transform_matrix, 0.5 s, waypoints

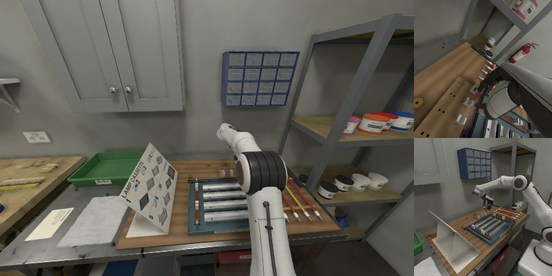R 712 -140 105, 0 1 -100, 0 -100 -1, 33, tips 21 39 177, 34 93 178, 9 94 178, -14 57 94, -30 56 84. Base. Head -5 28. Camera 33 149 680, 88 -7 -46, -8 -100 0
matrix: 1.000 -0.002 0.003 0.712 -0.002 -1.000 0.008 -0.140 0.003 -0.008 -1.000 0.105; gripper: 0.033; thumb: 0.021 0.039 0.177; index: 0.034 0.093 0.178; middle: 0.009 0.094 0.178; ring: -0.014 0.057 0.094; little: -0.030 0.056 0.084
base: 0.000 0.000 0.000
head: -0.082 0.482

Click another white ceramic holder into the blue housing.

matrix: 1.000 -0.008 0.011 0.729 -0.008 -1.000 -0.002 -0.188 0.011 0.002 -1.000 0.084; little: -0.030 0.055 0.085
